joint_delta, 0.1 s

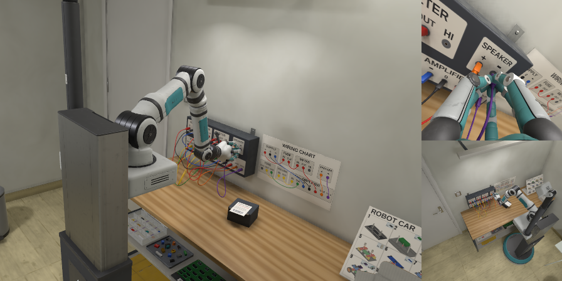R joints -17 61 101 19 -63 102, 780 143 1031, 99 0 -17, -6 -95 -30, 7, tips 0 -10 146, 11 -3 147, 7 11 147, -8 9 146, -11 -4 146. Torso joints 843. Base. Camera -544 -927 1688, 68 65 -34, 71 -70 9

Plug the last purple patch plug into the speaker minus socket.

R502503490499508498512t500522485i471509476m480472475r519476477l530510476 B500500500
